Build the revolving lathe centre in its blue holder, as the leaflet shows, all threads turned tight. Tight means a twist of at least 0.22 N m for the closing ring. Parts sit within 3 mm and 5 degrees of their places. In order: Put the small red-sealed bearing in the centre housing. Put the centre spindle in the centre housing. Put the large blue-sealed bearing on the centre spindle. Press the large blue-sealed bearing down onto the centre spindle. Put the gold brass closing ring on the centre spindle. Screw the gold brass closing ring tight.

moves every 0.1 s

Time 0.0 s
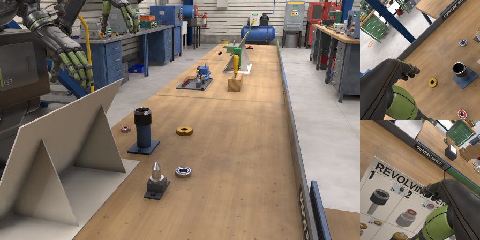C520 R428547459500600500592500460096t515488623i521606624m504606625r487607622l472604602e359521411 L445522543499600500408499539096t515512623i521394624m504394625r487393622l472396602e399482626

R499499500 L499499500
R499493499
R499484498
R500474497
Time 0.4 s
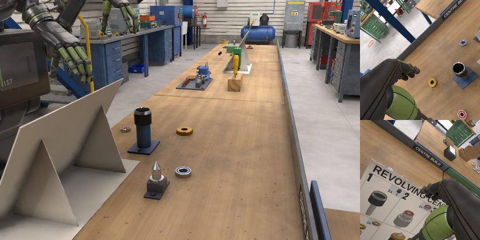C520 R428544458500600500592500460096t515488623i521606624m504606625r487607622l472604602e359520412 L445522543499600500408499539096t515512623i521394624m504394625r487393622l472396602e399482626

R501466497
R501463497
R500466497
R500473497
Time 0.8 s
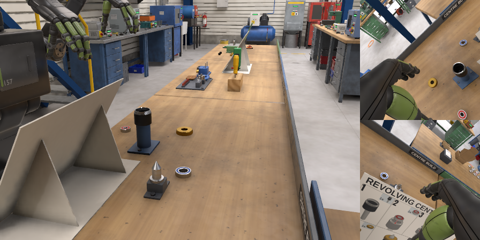C520 R429529456500600500592500460096t515488623i521606624m504606625r487607622l472604602e360514414 L445522543499600500408499539096t515512623i521394624m504394625r487393622l472396602e399482626

R500481498
R500489498
hold
hold
R498499501
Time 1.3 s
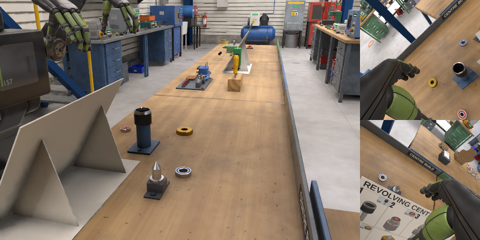C520 R430525456500600500592500460096t515488623i521606624m504606625r487607622l472604602e361512416 L445522543499600500408499539096t515512623i521394624m504394625r487393622l472396602e399482626

hold
hold
R498498501
hold
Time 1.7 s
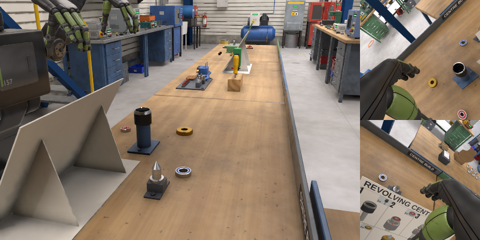C520 R429525456500600500592500460096t515488623i521606624m504606625r487607622l472604602e361512416 L445522543499600500408499539096t515512623i521394624m504394625r487393622l472396602e399482626

hold
R498499500
hold
B501499500
B505493500
B513483500
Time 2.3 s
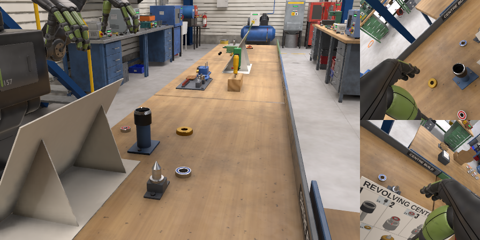C520 R429524455500600500592500460096t515488623i521606624m504606625r487607622l472604602e361512414 L445522543499600499408500539096t515512623i521394624m504394625r487393622l472396602e400482625

B522471500
B529462500
B533455500
B535453500
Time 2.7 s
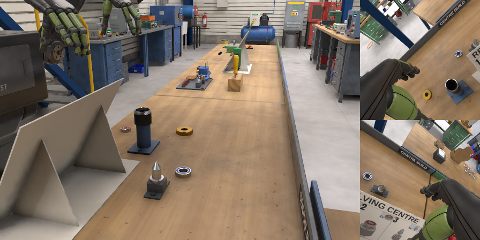C520 R435525432500600500592500460096t515488623i521606624m504606625r487607622l472604602e365512395 L450522519499600500408499539096t515512623i521394624m504394625r487393622l472396602e404481605

B533455500
B529461500
B522470500
B514482500
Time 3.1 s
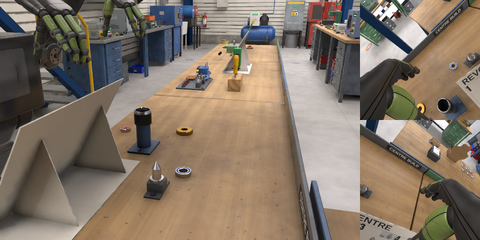C520 R440525412500600501592501460096t515488623i521606624m504606625r487607622l472604602e371511375 L455522500499600501408499539096t515512623i521394624m504394625r487393622l472396602e409482586

hold
hold
hold
hold
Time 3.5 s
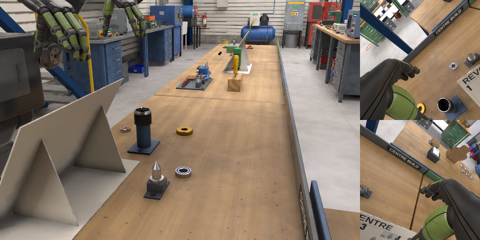C520 R439524415500600500592500461096t515488623i521606624m504606625r487607622l472604602e372511373 L455522502499600500408500539096t515512623i521394624m504394625r487393622l472396602e410483585

hold
hold
hold
hold
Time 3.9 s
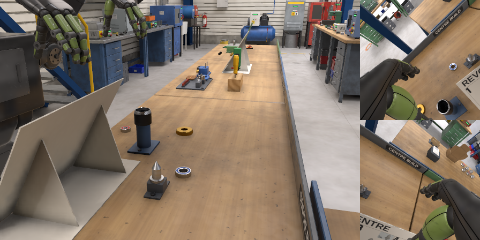C520 R440525413500600500592501460096t515488623i521606624m504606625r487607622l472604602e372512373 L456522500499600500408499539096t515512623i521394624m504394625r487393622l472396602e410482583

hold
hold
hold
Lr500503501
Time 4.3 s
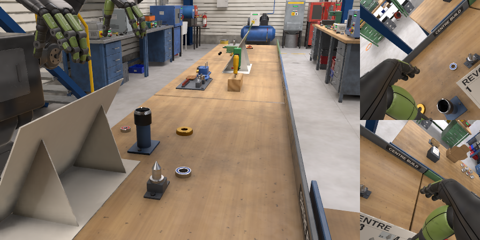C520 R440524413500600500592500460096t515488623i521606624m504606625r487607622l472604602e371512373 L455522501499600500408499539096t515512623i521394624m504394625r487393622l472396602e410482584

Li501500500m501500500r500525500l501510505
Li502500500m502500500r501555484l504540505
Lr502559458l507562484
Li502500500r502539446l506553457
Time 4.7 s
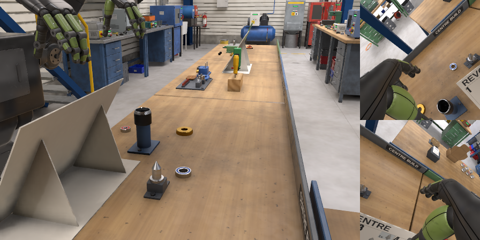C520 R440525413500600500592500460096t515488623i521606624m504606625r487607622l472604602e372512373 L455522501499600500408499539096t515512623i523395624m506394625r489455594l477449599e410482584

Ll503526456
Lr501502484l500503472
Lr501500496l500499492
Ll501500498
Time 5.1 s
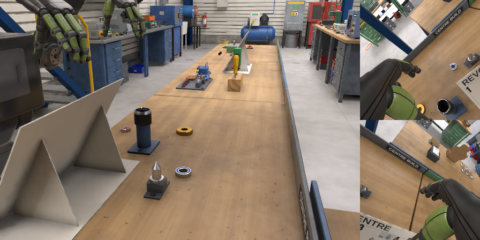C520 R440525413500600500592500460096t515488623i521606624m504606625r487607622l472604602e372512373 L455522501499600500408499539096t515512623i524395624m506394625r490460567l478461562e410482584

L499501501500501500500r500500499l501500498
L500503504501503501500
L501507508502506502500
L501511511502510503500e513518513
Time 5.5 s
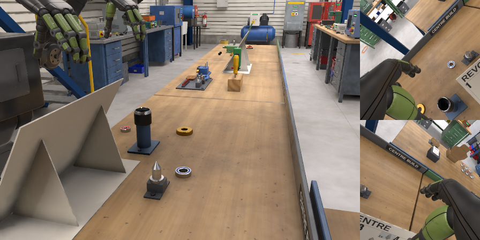C520 R440525413500600500592500460096t515488623i521606624m504606625r487607622l472604602e372512373 L456524503497600502411497545096t515512623i524395624m506394625r490460566l479461560e411484585

L501516514502513504500e517526517
L503520518502515504500e516531520
L503523521502517504500e515536522
L501525523501519504500e513541523
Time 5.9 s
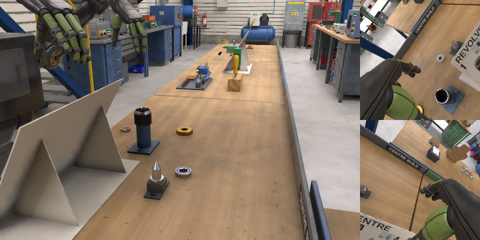C520 R440525413500600500592500460096t515488623i521606624m504606625r487607622l472604602e372512373 L457534511492600506425490565096t515512623i524395624m506394625r490460566l479461560e418497594

L501529525500520503500e509546524
L500531526500520502500e505548523
L499533527499520501500e501552522
L498533527498519500500e495552521
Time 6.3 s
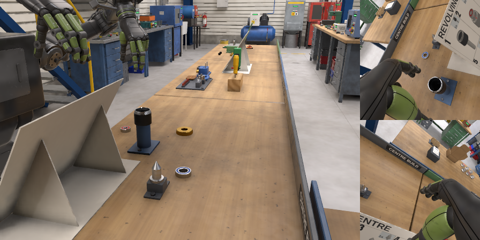C520 R440525413500600500592500460096t515488623i521606624m504606625r487607622l472604602e371512373 L457548523491599507448490585096t515512623i524395624m506394625r490460566l479461560e420519604

L496534528498518500500e489550519
L494533526497517499500
L492532524497516498500
L491528521497513497500
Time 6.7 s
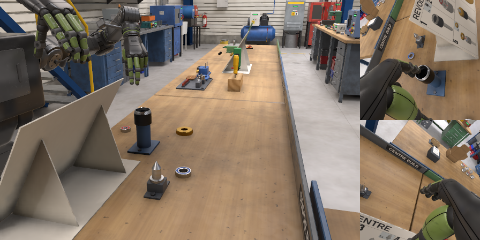C520 R440525414500600500592500460096t515488623i521606624m504606625r487607622l472604602e371512373 L455562534495600503470495595096t515512623i524395624m506394625r490460566l479461560e414540611

L491525519498511497500e478531509
L492521516498509497500
L493516512498507498500
L494511509499505498500
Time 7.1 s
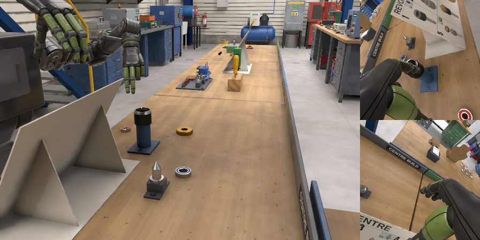C520 R440525413500600500592500460096t515488623i521606624m504606625r487607622l472604602e371511373 L452571540499600500482500598096t515512623i524395624m506394625r490460566l479461560e405552614

L495507505
L497502502500501500500
hold
hold
hold
